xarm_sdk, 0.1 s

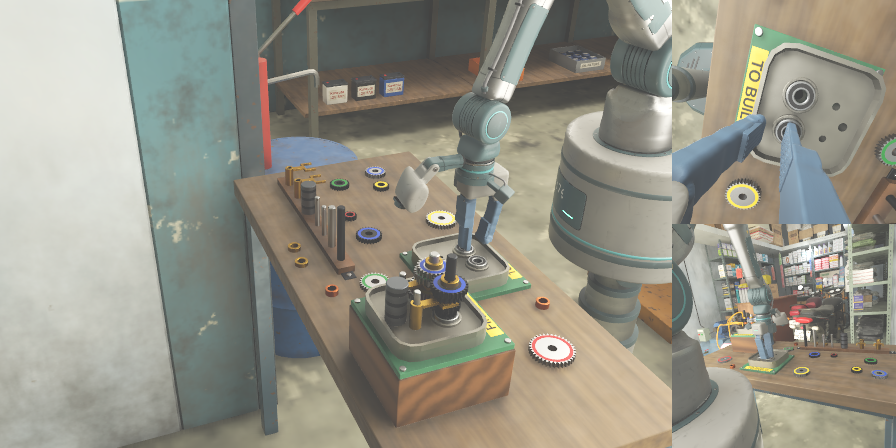R 449 198 851, 1 1 -100, 97 23 1, 24. Base. Camera 846 1301 1567, -11 -85 -51, -99 13 0
arm.set_servo_cartesian([449.0, 197.9, 850.8, 179.5, -0.3, 103.2])
arm.set_gripper_position(230)
base.move(0.0, 0.0, 0.0)

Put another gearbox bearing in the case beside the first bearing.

arm.set_servo_cartesian([469.8, 179.9, 866.9, 179.2, 0.0, 103.2])
arm.set_gripper_position(352)
base.move(0.2, 0.1, 0.0)
